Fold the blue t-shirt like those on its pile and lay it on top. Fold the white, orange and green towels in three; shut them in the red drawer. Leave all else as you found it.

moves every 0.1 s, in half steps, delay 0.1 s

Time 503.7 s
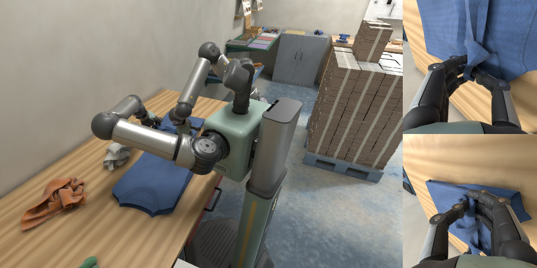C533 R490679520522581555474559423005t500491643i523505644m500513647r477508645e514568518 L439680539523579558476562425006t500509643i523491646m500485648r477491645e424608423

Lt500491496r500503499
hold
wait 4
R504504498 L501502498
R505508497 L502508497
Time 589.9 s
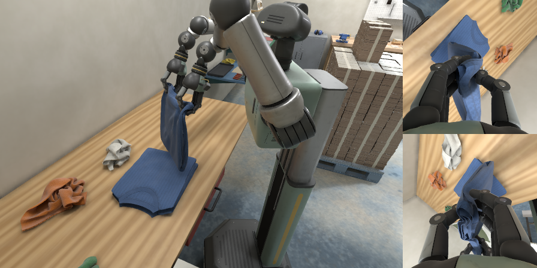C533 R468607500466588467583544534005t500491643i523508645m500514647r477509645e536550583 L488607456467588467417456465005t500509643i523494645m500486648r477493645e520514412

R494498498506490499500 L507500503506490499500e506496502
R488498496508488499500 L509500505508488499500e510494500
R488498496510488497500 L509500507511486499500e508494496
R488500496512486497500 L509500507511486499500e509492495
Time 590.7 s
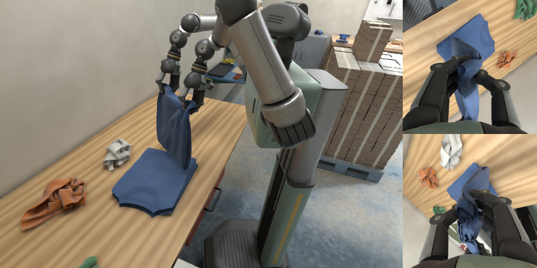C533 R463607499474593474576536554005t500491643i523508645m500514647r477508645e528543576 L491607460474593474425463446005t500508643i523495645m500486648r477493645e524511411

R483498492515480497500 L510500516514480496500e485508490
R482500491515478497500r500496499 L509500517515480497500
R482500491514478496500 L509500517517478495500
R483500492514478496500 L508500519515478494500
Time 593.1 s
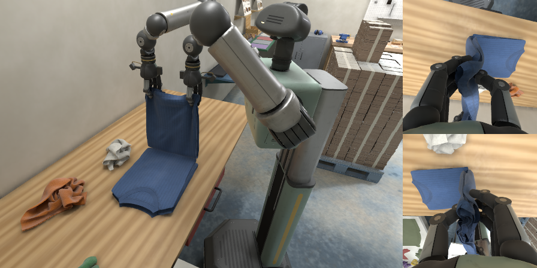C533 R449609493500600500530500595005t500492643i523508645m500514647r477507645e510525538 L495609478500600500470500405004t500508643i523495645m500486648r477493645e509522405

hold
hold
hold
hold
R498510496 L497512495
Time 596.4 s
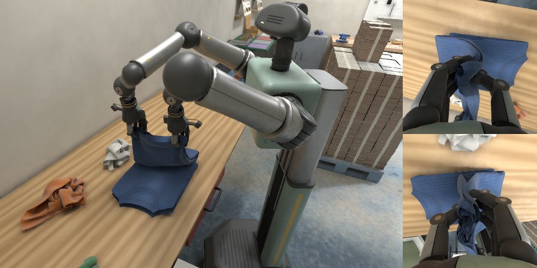C533 R436640459504599515531484594005t500492643i523508645m500514648r477508645e491546495 L482640445504599516469516406004t500508643i523495645m500486648r477493646e497541366

Lm500514495
Rr500496498
Lt500490495
R503500502 L503500502
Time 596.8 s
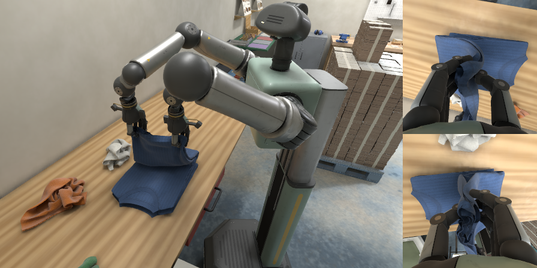C533 R437640460504599515531484594005t500492643i523508645m500514648r477507646e491546495 L483640445504599515469516406004t500508643i523496645m500486648r477493646e497541366

R503498505m500488496
L502498504
R503498502
Rr500496498
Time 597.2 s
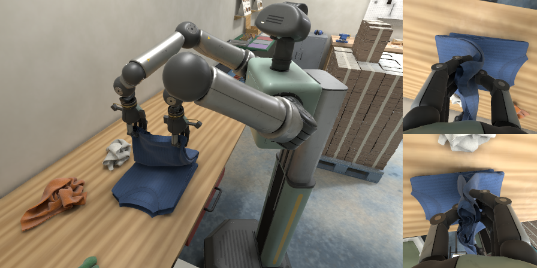C533 R437640460504599515531484594005t500492643i523508645m500514648r477507645e491545496 L482641445504599515469516406004t500508643i523496645m500486648r477493646e497541367

Rt500510495
hold
hold
R505498504 L504498501
R507498508 L506498505 B501500502
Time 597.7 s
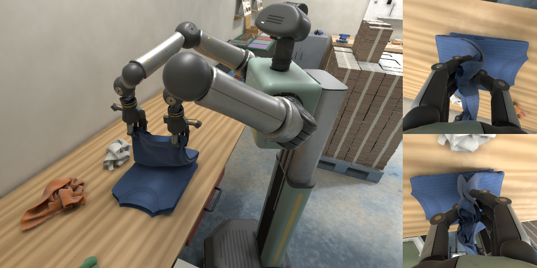C533 R437640460504599515531484594005t500492643i523508645m500514648r477507645e491546496 L482640446504599515469516406004t500508643i523496645m500486648r477493646e497541367

R508498512500502500500 L508498509 B503501504
R513498516 L511500512500502500500 B505501506
R517498521500504500500 L514500514500504500500 B507501508
R520500526500504500500 L519498518500504500500 B509501510
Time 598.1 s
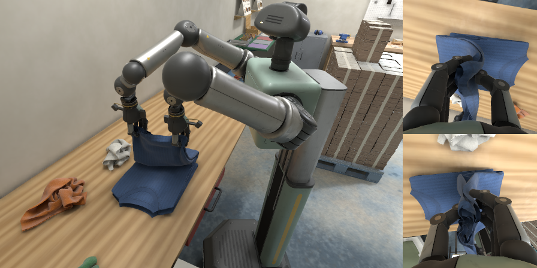C533 R437640460504599515530484594005t500492643i523508645m500514648r477507645e489545497 L483641446504599515469516406004t500508643i523496645m500486648r477493646e496541367

R523500532500504500500 L521498522500504500500 B510502512
R527498534500506500500 L523498526500506500500 B511502514
R530498537500508500500 L527498527500506500500 B512502516
R530498539500506500500 L529498528500506500500 B513502517
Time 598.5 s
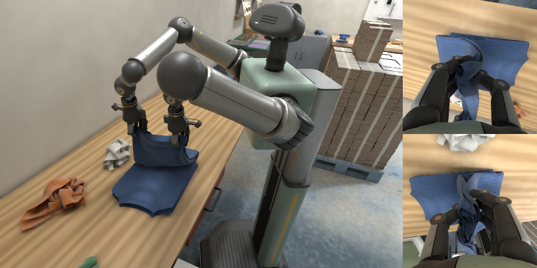C533 R437640461504599515531484594005t500492643i523508645m500514648r477507645e483542502 L483640446504599515469516406004t500508643i523496645m500486648r477493646e494541367

R533498542500506500500 L530498529500508500500 B514502517
R536498544500508500500 L532500531500508500500 B516502518
R537498547500508500500 L531500532500508500500e495494532 B516503519
R535498546501508498500 L531498532500508500500 B515503519
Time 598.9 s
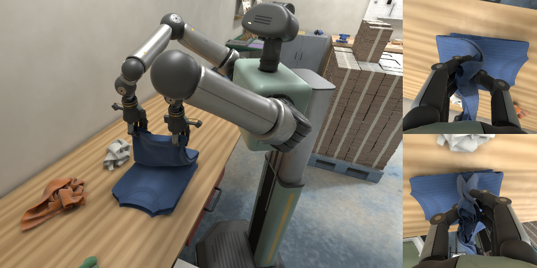C533 R437640461504599515531485594005t500492643i523508645m500514648r477507645e475540508 L483641446504599515469516406004t500508643i523496645m500486648r477493646e490541367

R538498546501508498500 L533498532502508501500 B516503520
R539498544500508500500e511492544 L535498530502506501500 B516502520
R535498543500508500500 L532498531500508500500 B515502518
R533498542500508500500 L529498531500508500500 B514503518
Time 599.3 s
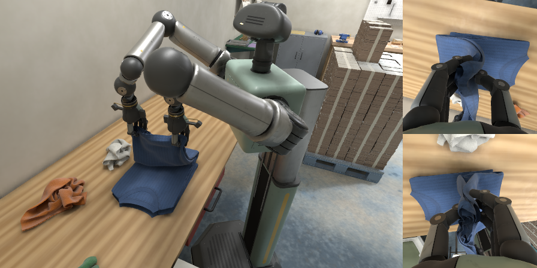C533 R437640461504599515531485594005t500492643i523508645m500514648r477507645e466538511 L482640446504599515469516406004t500508643i523496645m500486648r477493646e487539367

R532498541500506500500 L527498530500506500500 B514503517
R531498535500506500500 L527498524500506500500 B513502516
R528498532500506500500 L527498521500506500500 B512502514
R523498529503506500500 L522500520500504500500 B510502513
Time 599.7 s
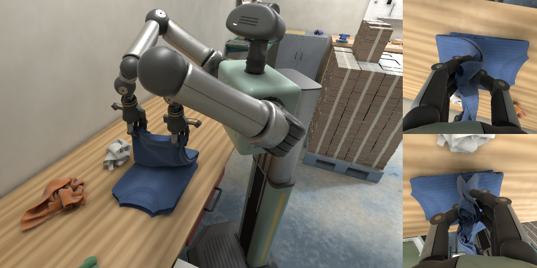C533 R436640461504599514531485594005t500492643i523508645m500514648r477507645e459538514 L482640446504599515469515406004t500508643i523496645m500486648r477493646e484539367

R521498525503504500500 L519500518500504500500 B508501511
R519498518500502500500 L516498512 B507501509
R516496515500502500500 L515498510502502501500 B506501506
R511496509500502500500 L511498506 B504500504
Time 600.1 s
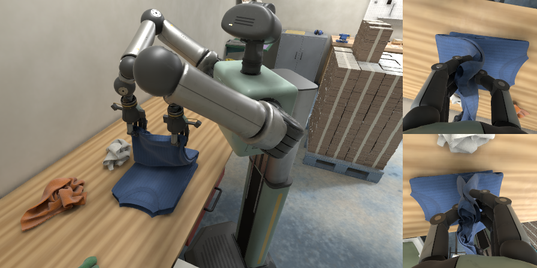C533 R436640461504599515531484594005t500492643i523508645m500514648r477507645e454538515 L482640446504599515469515406004t500508643i523496645m500486648r477493646e482539367

R506498502 L506498502500502500500e502496504 B502500503
Le502496504
hold
R503498500
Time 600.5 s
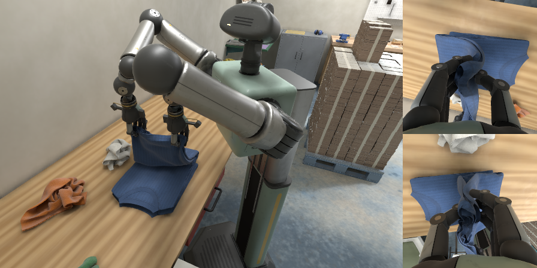C533 R436640461504599515531485594005t500492643i523508645m500514648r477507645e453538515 L482640446504599515469515406004t500508643i523496645m500486648r477493646e482538367

hold
hold
hold
hold
hold
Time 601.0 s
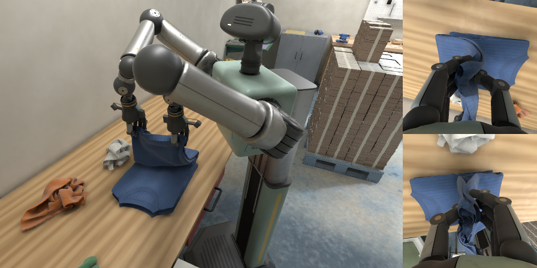C533 R436640461504599515531484594005t500492643i523508645m500514648r477507645e453538515 L482640446504599515469516406004t500508643i523496645m500486648r477493646e482538367

R501506486503500500500 L503506487503500500500
R500516474 L500516477
R497520469506498499500 L498520470504498498500
R495518471506498499500 L498518470506498499500
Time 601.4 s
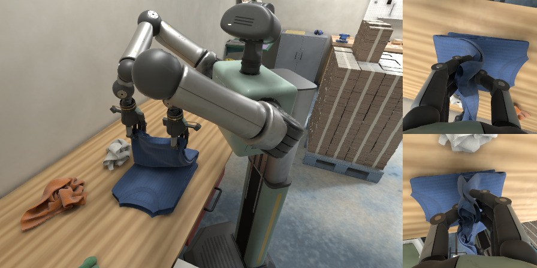C533 R436643458505599517531483594005t500492643i523508645m500514648r477507645e452539512 L482643443504599516469517406004t500508643i523496645m500486648r477493646e482540364

R497518472504500498500 L500518472506498499500
R498520473504500498500 L498520473504498498500
R497520475504498501500 L499520476504500498500
R497522475504498501500 L496520476506500499500
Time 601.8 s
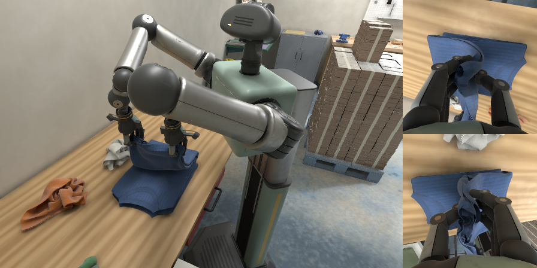C533 R434647452506598521530479593004t500492643i523508645m500514648r477507645e448541502 L480648437506598520470521407004t500508643i523496645m500486648r477493646e481544356

R496522473506500499500 L496522476506500499500
R494522475506500499500 L496522473506500499500
R494522475506500499500 L494522475506500499500
R495522478506500499500 L496522476507498498500
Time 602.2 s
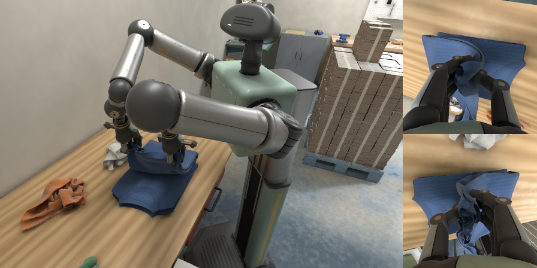C533 R433653446506597525529475592004t500492643i523508645m500514648r477507645e446545492 L479653432506597525470525408004t500507643i523496645m500486648r477493646e482549349

R495522478506500499500 L496522479507498498500e508520468
R495522478506500499500 L496524476506500499500
R495522478506500499500 L495522478506500499500
R495522478506500499500 L495522478506500499500
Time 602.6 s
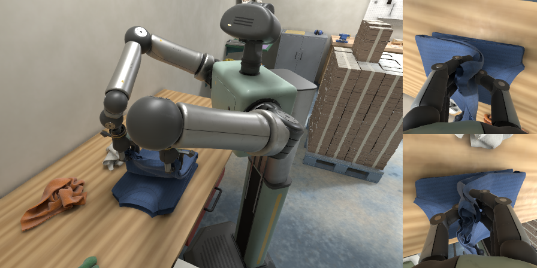C533 R431658441507595529529470591004t500492643i523508645m500514648r477507645e445549483 L477658427507595529471530409004t500507643i523496645m500486648r477493646e483554342

R493522477507500498500 L496524476507500498500
R494524475507500498500 L496522476507500498500
R494522475506500499500 L494522475507500498500
R495522478506500499500 L495522478508500499500
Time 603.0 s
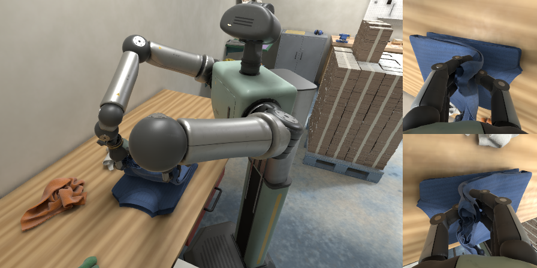C533 R430664436509594534528465589004t500492643i523508645m500514648r477507645e445554472 L476663422509594534471535411004t500507643i523496645m500486648r477493646e485560334

R495522478506500499500 L495522478506500499500
R495522478508500499500 L495522478506500499500
R493522479 L495522478507498498500
R495524478506500499500 L495524478507498498500
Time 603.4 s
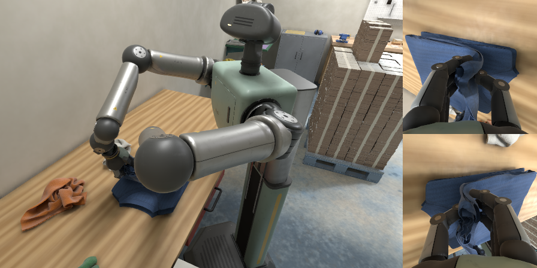C533 R428669431510592539528460587004t500492643i523508645m500514648r477507645e447560461 L474669416510592539472540413004t500507643i523496645m500486649r477493646e488565328

R495524478506500499500 L495524478506500499500
R495522481506500499500 L496520479506500499500e511512486
R497512490 L497512488e506504492
Le501504498
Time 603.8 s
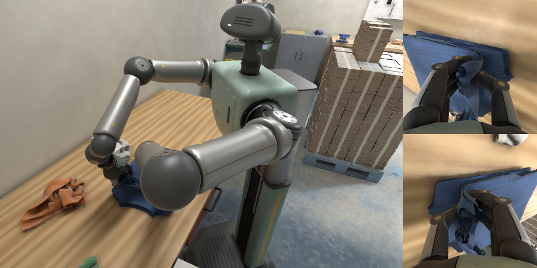C533 R426674426511590543528456585005t500492643i523508645m500514648r477508645e450568451 L473674411511590543473544415004t500507643i523495645m500486649r477493646e492569323

hold
hold
hold
R502500501
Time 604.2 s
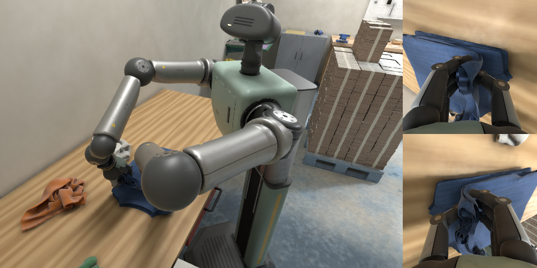C533 R426674426511590542528456586004t500492643i523508645m500514648r477508645e451568450 L473674411511590543472544415004t500507643i523495645m500486649r477493646e492570322

hold
hold
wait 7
R503500505 L503500505
R504502508 L504502508
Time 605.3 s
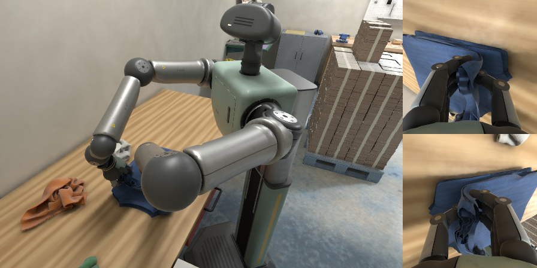C533 R426674426511590543528456586005t500492643i523508645m500514648r477508645e451568450 L472674411511590543472544415004t500507643i523495645m500486649r477493646e492570322

R504504511 L503504510
R504504511 L503504510
R504502511 L504504511
R504502511 L506502512
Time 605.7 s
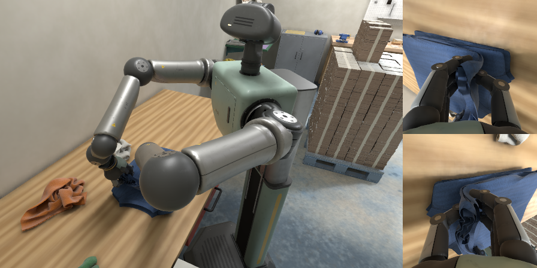C533 R427675427511590542528456586004t500492643i523508645m500514648r477507645e450568452 L473675413511590543472544415004t500507643i523495645m500486649r477493646e491570323

R504502511 L507502511
R504502511 L505502509
L504502508
hold
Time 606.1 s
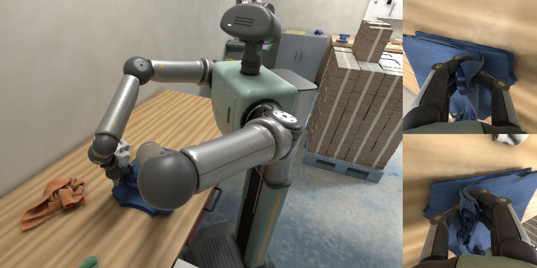C533 R427675429511590542528456586004t500492643i523508645m500514648r477507645e449568453 L473675414511590543472544415004t500507643i523496645m500486649r477493646e490571324

R502500504
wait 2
R502498504t500508497i500496499m500489496r500497499 L502500501t500492497i500502499m500513495r500505498
R502496501t500503499i500499500m500493497r500500501 L500498500t500497500i500499500m500509497r500501500
R500494497t500495501i500504501m500498498r500505501 L500496497497500500500t500506502i500492501m500503498r500495501
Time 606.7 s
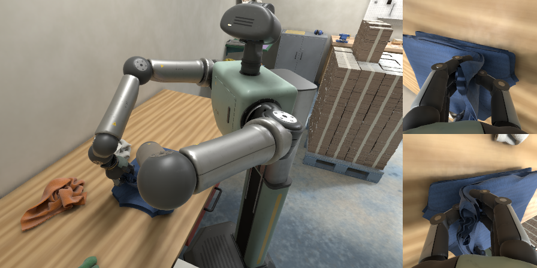C533 R427676429511590542528456586004t500492643i523508645m500514648r477507645e449568453 L473675414511590543472544415004t500507643i523496645m500485649r477493646e490571324

R500494497t500495502i500503501m500497499r500503501 L501494496t500505502i500494501m500504498r500497501
R500494500497500500500t500492502i500506501m500500499r500507501 L500494497t500508502i500492502m500502498r500494501
R500494497t500493502i500503501m500499499r500503501 L500494497t500507501i500496501
R500494497t500492501i500505501m500503499r500505501 L500494497t500507501i500496501m500498499r500495500
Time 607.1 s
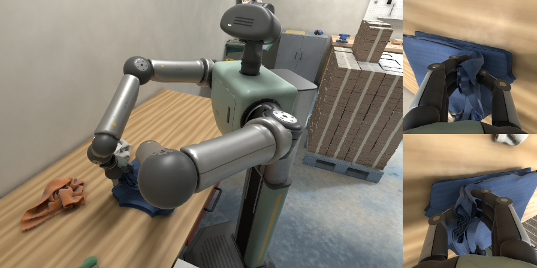C533 R427675428511590542528457586009t500487645i523512646m500514647r477511646e449568453 L473675413511590542472543414008t500513645i523489646m500487647r477489647e490570324

R501494498t500495500i500503500m500502499r500502500 L500494497497500500500t500506501i500498500r500498500
R500492497t500498500i500503500m500503500r500503500 L500494497t500502500i500497500m500497500r500498500
R500492497 L500494497
R500494497497500500500t500499500i500503500m500504501r500504500 L501494496t500501499i500496499m500496500r500497499
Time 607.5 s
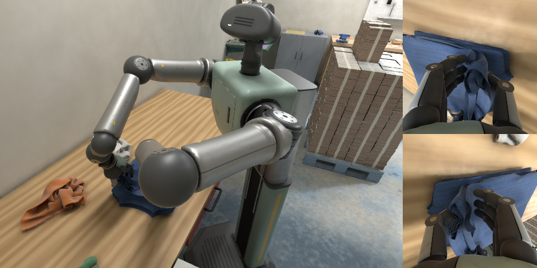C533 R427673427511590541528457586018t500480645i523516647m500516646r477515647e450567452 L473673412511591541472542414016t500519646i523485647m500486646r477485647e491569324

R501494496t500498500 L501492496499500502500
R501494498i500503500m500504500r500503500 L500494497t500502500i500497500m500497500r500497500
R501494498t500498500m500502500 L500494497
R500494497499500502500t500498500i500503500m500502500r500502500 L500494497498500499500t500503500i500497500m500496500r500496500
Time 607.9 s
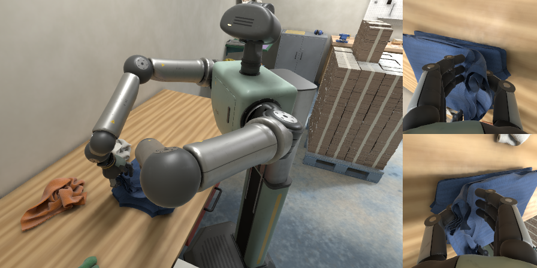C533 R426672425511591540528458586022t500479645i523519647m500519647r477519647e450567452 L472672411510591541472542414020t500520645i523482646m500482646r477482646e492568323

R501492496i500502500 L500494497497500500500t500503500m500497500r500497500
R501494498t500497500i500503500m500503500r500503500 L500494497t500503500i500497500m500497500r500497500
R501496498497500500500m500502500r500502500 L500494497
R500496497i500502500m500503500r500503500 L498496496t500503500i500497500m500497500r500497500
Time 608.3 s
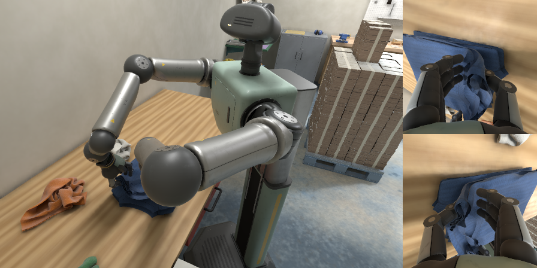C533 R426671424510591540528459587026t500477645i523521647m500521647r477521647e450566452 L472671410510591540472541413026t500523645i523479646m500479646r477479647e492567323

R500496497m500501500r500501500 L498496496m500498500
R502496497t500498500i500502500m500502500r500502500 L500496497497500500500t500503500i500497500m500497500r500497500
R502496497 L501496498
R500496497497500500500t500497500i500502500m500503500r500503500 L501496498t500503500i500497500m500497500r500497500
